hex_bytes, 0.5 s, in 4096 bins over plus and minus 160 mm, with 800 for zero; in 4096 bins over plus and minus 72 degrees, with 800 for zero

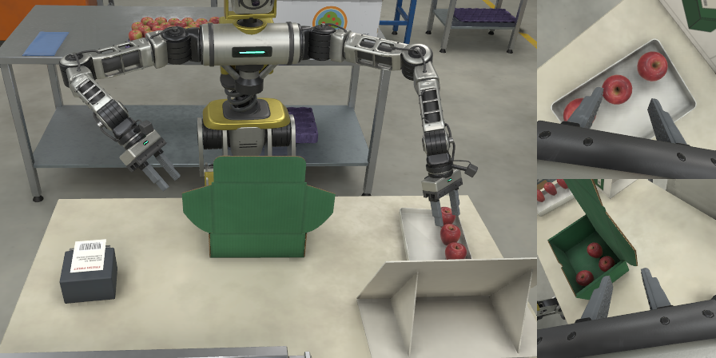R -223 836 1195, 65 70 -30, -42 0 -91, 42. L 511 964 1241, 25 92 -30, -76 0 -65, 66. Base. Camera 1062, 2 57 82, 100 -3 0

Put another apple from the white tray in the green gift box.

8008008008008008009D989D75385F80181A7FE674800800800
